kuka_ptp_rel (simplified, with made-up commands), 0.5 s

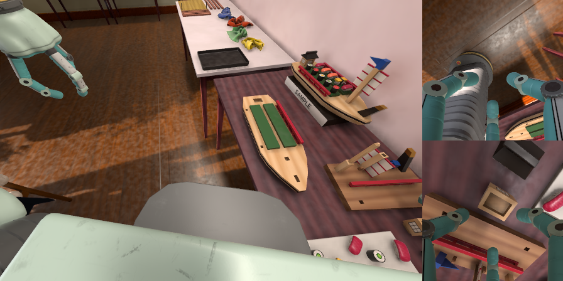R joints 87 102 -95 97 -120 98 47, 270 -636 107, 1 0 -100, -15 99 0, 73, tips 0 -44 147, 39 23 147, -39 23 147. L joints 124 70 -92 109 -130 151 -2, 369 393 359, 0 -1 -100, 96 29 0, 46, tips 0 31 146, 26 -15 147, -27 -15 147. Torso joints 359. Base. Camera 95 9 584, 58 8 -81, 14 -99 0

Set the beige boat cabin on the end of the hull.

R: PTP_REL {A1 1.49, A2 0.85, A3 -3.16, A4 -0.48, A5 0.57, A6 -2.12, A7 -0.01}
L: PTP_REL {A1 -0.63, A2 0.14, A3 0.55, A4 0.25, A5 -0.15, A6 -0.04, A7 0.16}
SET_torso({t1 1.8})
